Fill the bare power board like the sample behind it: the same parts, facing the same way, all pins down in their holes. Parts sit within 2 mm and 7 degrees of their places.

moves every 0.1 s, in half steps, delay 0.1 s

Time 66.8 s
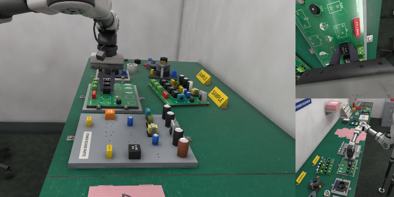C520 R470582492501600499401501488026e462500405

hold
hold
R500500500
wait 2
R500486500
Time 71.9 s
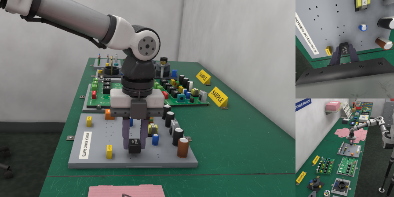C520 R499579393500600499598500519026e418494363

R472458584500414500500e498518492
R467480601500398500500e511526496
R466494610500388500500e523516505
R465498612500386500500
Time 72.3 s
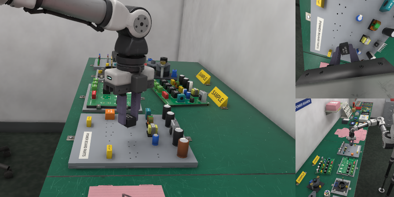C520 R493572410500600499569500572026e418495363

R465500612503386501500
R464502610503388501500
R464502610501388502500
R464500610500386500500
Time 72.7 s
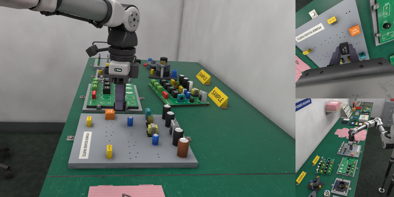C520 R486572433500600500496500600026e425497366

R465498612500386500500
R464500610500386500500
R464502610500388500500
R466504610500388500500
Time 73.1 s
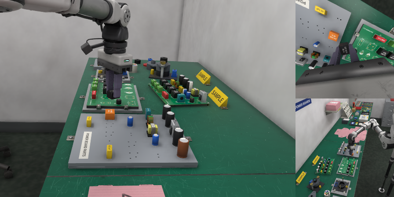C520 R479572455500600499425501566026e438499374

R466512603500394500500
R469524592500404500500
R478530568503430501500
R487528544503454501500
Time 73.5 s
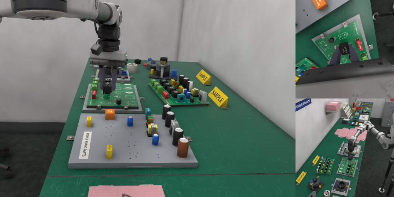C520 R473576476500600498400500501026e452503387

R494518521500478500500
hold
R500500500500500500500
hold
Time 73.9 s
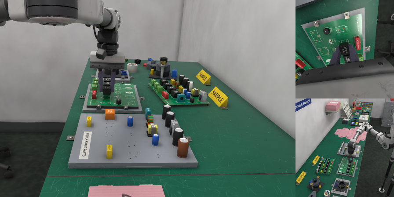C520 R471579480500600498401500487026e456505392

hold
R500504500
R499510498
R499514498
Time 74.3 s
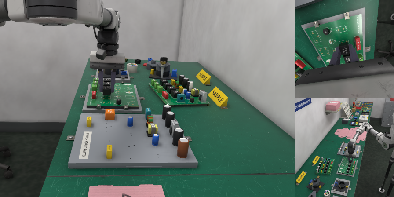C520 R471579480500600499401500487026e456506392

R500514500
R500512500
R500510500
R500506500
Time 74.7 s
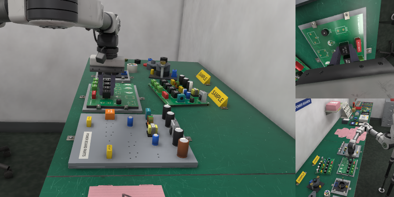C520 R471582479500600499401500487026e456507392

hold
hold
R500500500502500499510
R500500500502500499507
hold
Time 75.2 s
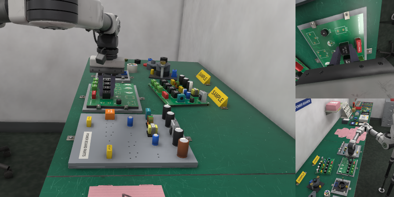C520 R471583479500600499401500487026e456507392

R500502500
hold
hold
hold
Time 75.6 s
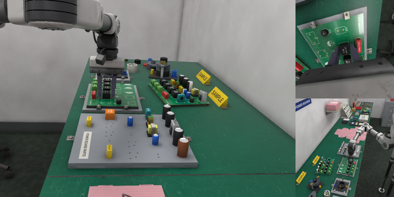C520 R471583479500600500401500487033e456508392

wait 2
R500484500
R499470498e495490497
R499468490e491490490
R499478477e483490480
R498486448e465492457
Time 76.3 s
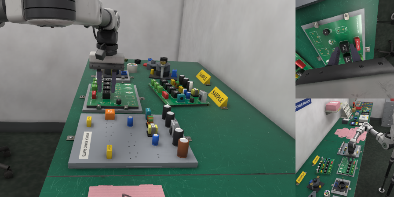C520 R471579479500600500401500487033e455506391

R495496418500500500488e443496432
R490500392e420498414
R491500379e404500409
R491498373
